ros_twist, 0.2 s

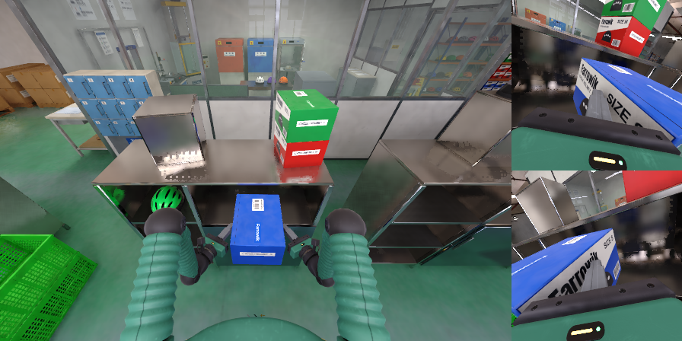R 566 -140 1181, 86 47 -17, 46 -88 -10, 0. L 568 122 1183, 86 -47 -18, -47 -88 8, 0. Base. Head 0 41. Camera 121 0 1946, 75 0 -66, 0 -100 0

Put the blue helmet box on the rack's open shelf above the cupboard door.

right_twist: {linear: {x: 0.002, y: 0.001, z: -0.242}, angular: {x: 0.00, y: 0.00, z: 0.00}}
right_gripper: {position: 0.000}
left_twist: {linear: {x: -0.001, y: -0.002, z: -0.245}, angular: {x: 0.00, y: 0.00, z: 0.00}}
left_gripper: {position: 0.000}
cmd_vel: {linear: {x: 0.000, y: 0.000}, angular: {z: 0.00}}
head: {pan: 0.00, tilt: 0.00}
